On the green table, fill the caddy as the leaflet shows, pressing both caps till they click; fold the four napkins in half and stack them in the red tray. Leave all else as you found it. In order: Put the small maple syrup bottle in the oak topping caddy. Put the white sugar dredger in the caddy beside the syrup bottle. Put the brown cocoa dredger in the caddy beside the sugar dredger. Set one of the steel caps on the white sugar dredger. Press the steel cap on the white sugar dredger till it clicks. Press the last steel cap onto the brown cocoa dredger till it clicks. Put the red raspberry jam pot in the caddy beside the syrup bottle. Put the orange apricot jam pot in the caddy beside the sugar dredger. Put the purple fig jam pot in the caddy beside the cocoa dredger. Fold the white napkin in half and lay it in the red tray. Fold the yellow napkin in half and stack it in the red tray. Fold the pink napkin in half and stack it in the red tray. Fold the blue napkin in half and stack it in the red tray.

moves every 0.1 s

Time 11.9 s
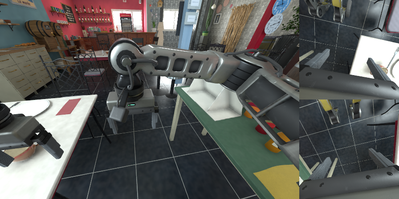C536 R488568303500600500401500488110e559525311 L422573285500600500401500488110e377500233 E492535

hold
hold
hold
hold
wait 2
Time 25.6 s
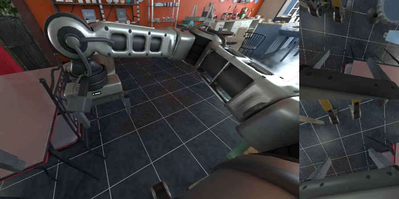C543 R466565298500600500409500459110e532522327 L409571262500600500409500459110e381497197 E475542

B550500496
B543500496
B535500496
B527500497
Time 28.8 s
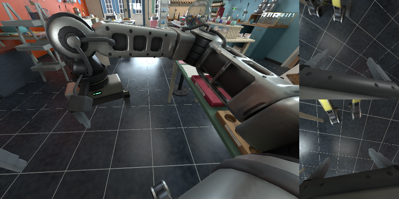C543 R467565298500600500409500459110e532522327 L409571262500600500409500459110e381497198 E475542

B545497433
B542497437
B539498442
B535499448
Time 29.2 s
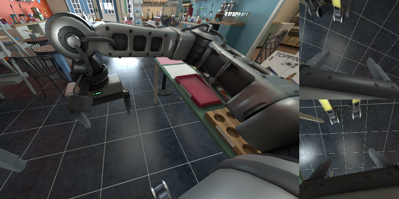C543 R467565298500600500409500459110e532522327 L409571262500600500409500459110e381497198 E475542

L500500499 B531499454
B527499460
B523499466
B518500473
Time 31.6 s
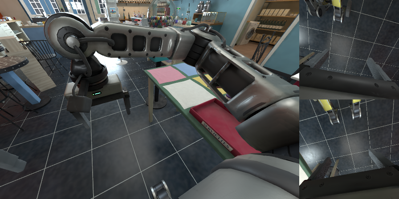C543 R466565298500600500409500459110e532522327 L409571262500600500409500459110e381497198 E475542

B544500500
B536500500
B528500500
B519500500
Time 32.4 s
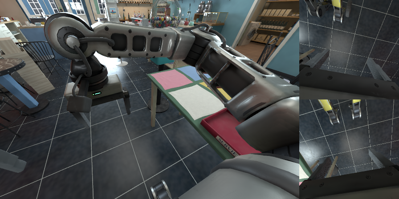C543 R466565298500600500409500459110e532522327 L409571262500600500409500459110e381497198 E475542

B500500478
B501500472
B501500465
B500500458
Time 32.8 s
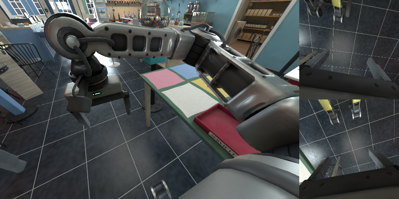C543 R466565298500600500409500459110e532522327 L409571262500600500409500459110e381497198 E475542

R501500500 B500500452
B500500447
L500500501 B500500442
B500500437
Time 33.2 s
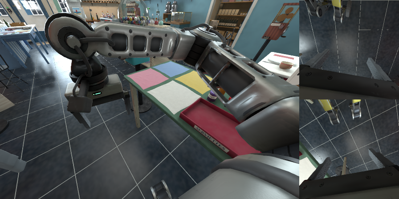C543 R467565298500600500409500459110e532522327 L409571262500600500409500459110e381497198 E475542

B500500432
B500500428
B500500425
B500500422
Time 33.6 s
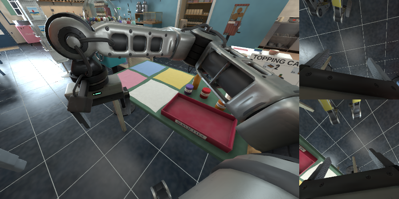C543 R466565298500600500409500459110e532522327 L409571262500600500409500459110e381497198 E475542

B500500419
R501500501 B500500417
B500500416
R500500500 B500500416
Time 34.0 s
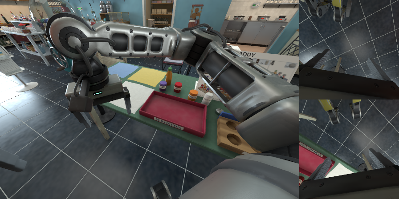C543 R467565299500600500409500459110e532522327 L409571262500600500409500459110e381497198 E475542

B500500415
B500500416
B500500417
B500500419
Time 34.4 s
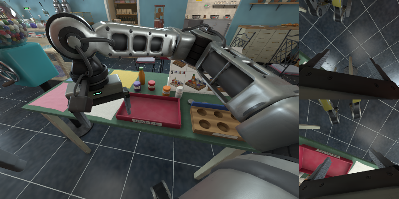C543 R467565299500600500409500459110e532522327 L409571262500600500409500459110e381497198 E475542

B500500421
B500500424
B500500427
B500500430
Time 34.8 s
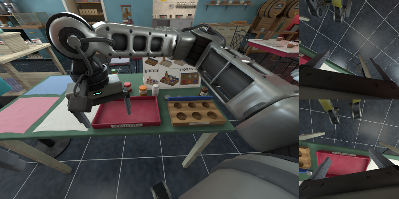C543 R467565299500600500409500459110e532522327 L409571262500600500409500459110e381497198 E475542

B500500435
B500500440
B500500445
B500500451
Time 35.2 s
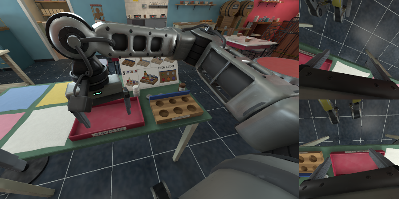C543 R467565299500600500409500459110e532522327 L409571262500600500409500459110e381497198 E475542

B500500457
B500500463
B500500469
R499500500 L500500499 B500500476
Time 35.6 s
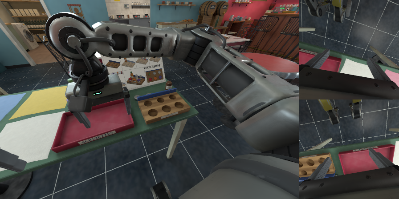C543 R467565299500600500409500459110e532522327 L409571262500600500409500459110e381497198 E475542

B500500483
R499500499 B500500491
hold
hold
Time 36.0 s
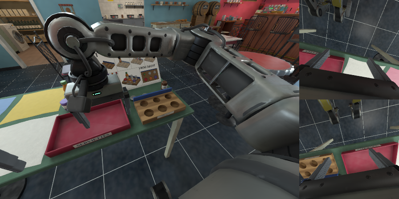C543 R466565298500600500409500459110e532522327 L409571262500600500409500459110e381497198 E475542

hold
hold
E504500
E523500
E553500
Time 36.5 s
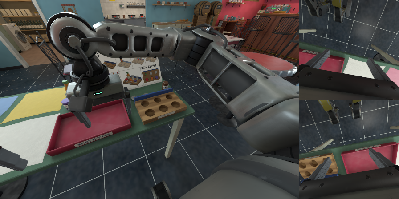C543 R468565299500600500408500461110e534522326 L410571264500600500408500461110e380497200 E477542

E579500
E588500
E574500
hold
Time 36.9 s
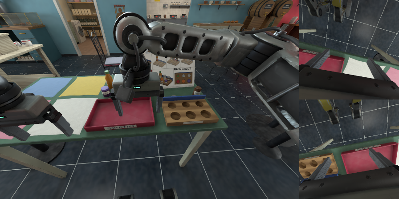C543 R492565305500600500400500494110e564522308 L426571290500600500400500494110e377497240 E496542

hold
hold
hold
hold
hold
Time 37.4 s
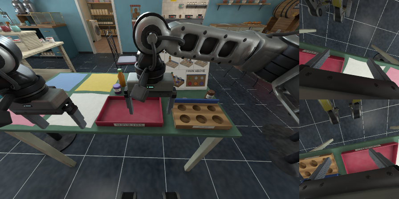C543 R498565305500600500400500501110e569522303 L431571295500600500400500501110e378497249 E500542

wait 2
R500501500 L500501500
Re501498500 Le500496502
Re501495501 Le500492504
Re501494501 Le500489505
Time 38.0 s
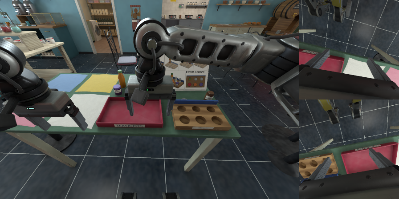C543 R498568305500600500400500501110e569524303 L431574295500600500400500501110e378499250 E500542

Re501494501 Le500488506
Re501493501 Le500486507
Re501491501 Le501485508
Re501491501 Le501484509
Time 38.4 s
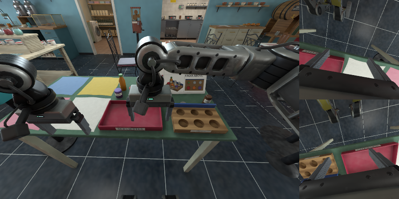C543 R498576305500600500400500501110e570528304 L431581295500600500400500501110e378500253 E500542

Re501490500 Le501483510
Re501490500 Le502483511
Re501490500 Le502483511
Re501490500 Le502484511
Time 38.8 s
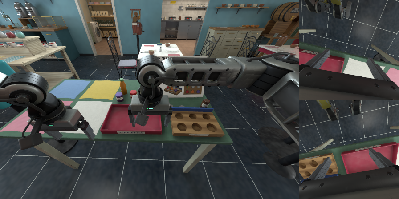C543 R498585305500600500400500501110e570533304 L431591295500600500400500501110e379502257 E500542

Re501491500 Le502485511
Re500492500 Le502486510
Re500492500 Le502488509
Re500493500 L500499500e502490508
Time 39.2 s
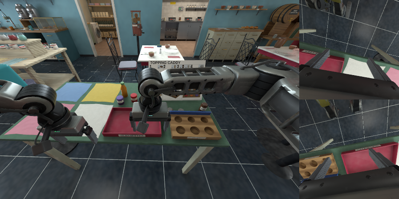C543 R498592305500600500400500501110e570537304 L431598295500600500400500501110e380503262 E500542

R500499500e500495500 Le502492506
Re500496500 Le501494504
hold
hold
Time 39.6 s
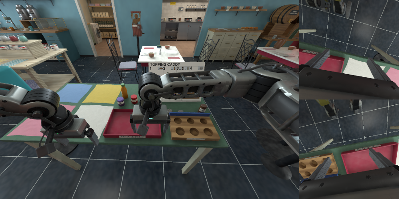C543 R498595305500600500400500501110e570538304 L431601295500600500400500501110e381503264 E500542

hold
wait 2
R501500500499500501500
R502500499498500502500
R504500499497500504500e512511496
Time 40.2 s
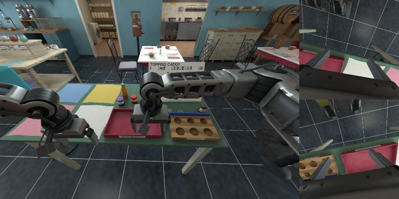C543 R498595305498600499400498501110e571538303 L431600295500600500400500501110e381503264 E500542

R506500499496501507500e518517493
R510501500494502509500e525522489
R515502501494502510500e528524485
R520503503494502510500e533526480
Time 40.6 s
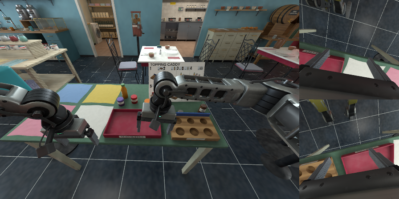C543 R503596305486599491401486504110e581547299 L431601295500600500400500501110e381504264 E500542

R526504504495503511500e537527474
R532506504496505511500e541526467
R539507504498506509500e540523462
R546508503499506507500e540518457
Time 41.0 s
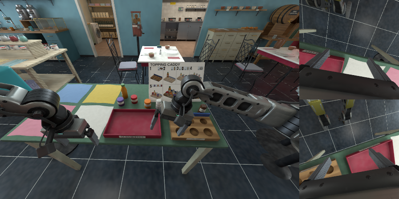C543 R516598306470595488405471511110e598559285 L431601295500600500400500501110e381504264 E500542

R552510501501505505500e539512453
R557509498502505502500e538504450
R561508494503504498500e534496450
R562506492504503495500e530489451
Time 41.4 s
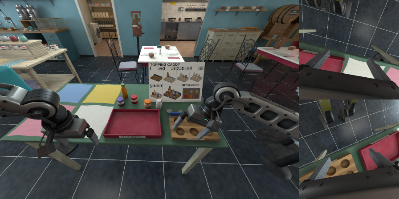C543 R541602305466594493407467517110e614561263 L431601295500600500400500501110e381504264 E500542

R560503489504501493500e526482455
R557499487504499491500e522476459
R553496487504497489500e517472465
R547493487503496488500e513470471
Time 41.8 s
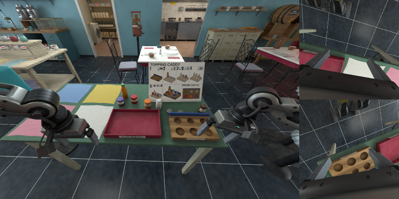C543 R565602300478597499404478515110e624550245 L431601295500600500400500501110e381504264 E500542

R541492488502495489500e509470477
R534491489501494489500e506473483
R527491491501494490500e503476487
R520492494501494492500
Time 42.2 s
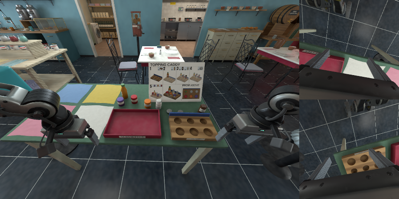C543 R581598295494600500400494506110e627538237 L431601295500600500400500501110e381504264 E500542

R514494496500495494500
R508495497500497496500
R504498498
hold
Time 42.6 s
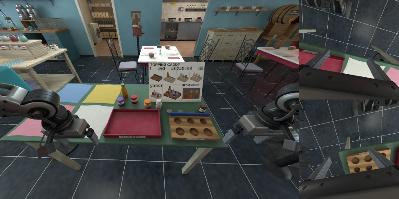C543 R585596294500600500400500501110e627533235 L431601295500600500400500501110e381504264 E500542

hold
hold
E501508
E501531
E500558
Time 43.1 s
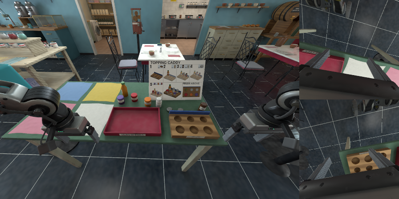C544 R585596294500600500400500501110e627532235 L431600296500600500400500501110e381503265 E500543

E500575
E500569
E500545
hold
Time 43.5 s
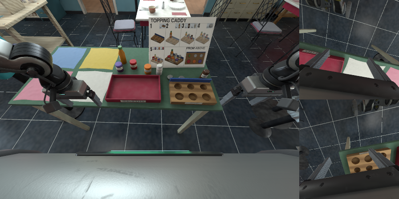C560 R585590297500600500400500501110e627527239 L431595299500600500400500501110e381498268 E500559

hold
hold
hold
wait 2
B500500499
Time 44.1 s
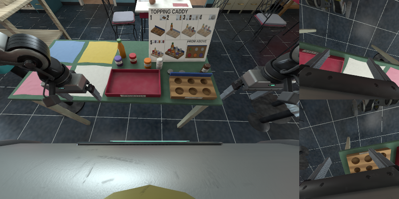C563 R585589298500600500400500501110e627526239 L431594300500600500400500501110e381497269 E500562

B501500493
B503500483
B506500472
R501500500 B508500462
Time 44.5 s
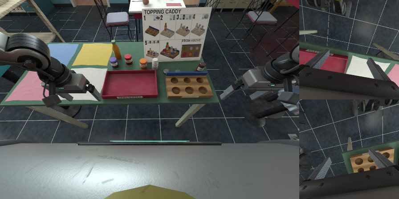C563 R585589298500600500400500501110e627526239 L431594300500600500400500501110e381497269 E500562

L501500501 B510500452
B511499443
B512499436
B513499431
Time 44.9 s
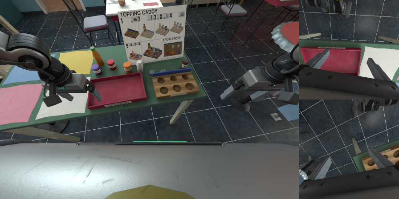C563 R585589298500600500400500501110e626525242 L431594300500600500400500501110e380497265 E500562

R501500499 L500500500 B515499426
B516499422
B516499420
B515499420
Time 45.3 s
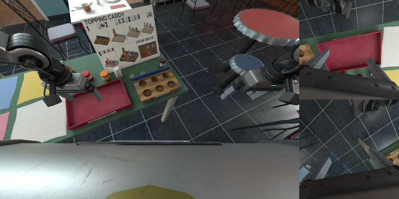C563 R585589297500600500400500501110e626524242 L431594300500600500400500501110e380497265 E500562

B515499422
B515499424
B514499428
B513499434
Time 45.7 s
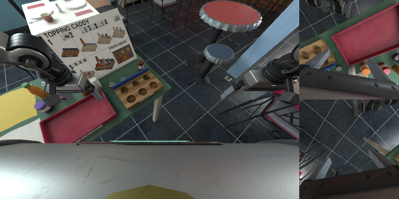C563 R585589297500600500400500501110e626524241 L431594300500600500400500501110e380497265 E500562

B511499441
R499500500 B510499449
B508500458
B506500468
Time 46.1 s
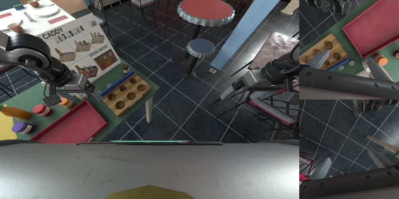C563 R585590297500600500400500501110e627525239 L431594300500600500400500501110e381497269 E500562

B504500478
L499500499 B502500489
R499500501 B502500501
B504500514
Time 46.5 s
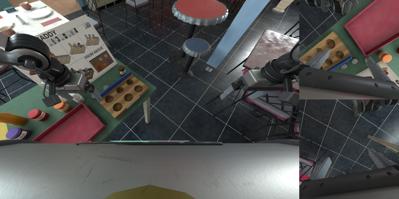C563 R585589298500600500400500501110e627526239 L431594300500600500400500501110e381497269 E500562

B508500527
R500500501 L499500500 B511500540
B515501552
R499500501 B517501561
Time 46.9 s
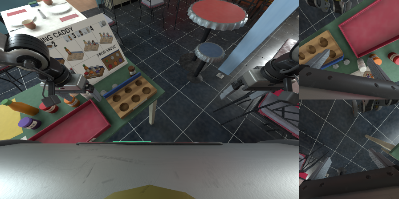C563 R585589298500600500400500501110e627526236 L430594300500600500400500501110e382497270 E500562

B519501568
B521501572
B521502575
B521502574
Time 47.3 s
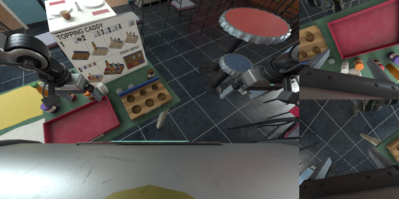C563 R585590298500600500400500501110e627527235 L430594299500600500400500501110e382497270 E500562

B520501571
B519501566
B516501558
B513501548
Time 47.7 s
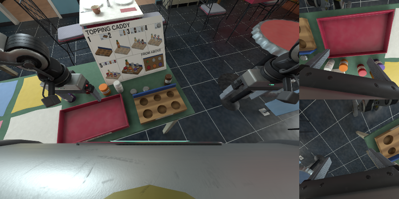C563 R585589298500600500400500501110e627527236 L431594299500600500400500501110e382497269 E500562

B510500536
R501500499 B507500524
L501500500 B503500511
R501500499 L501500500
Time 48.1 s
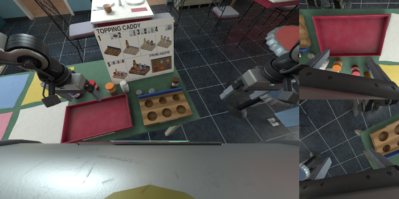C563 R585590298500600500400500501110e627527239 L431594299500600500400500501110e381497268 E500562

hold
hold
hold
hold
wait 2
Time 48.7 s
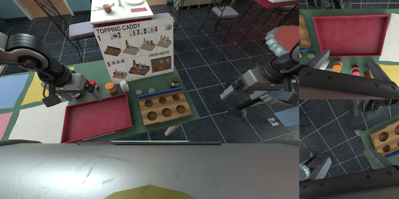C563 R585589298500600500400500501110e627526239 L431594300500600500400500501110e381497269 E500562

L497499502501499500500
L492497506502498501500
L487496511503497502500
L481494515504495502500
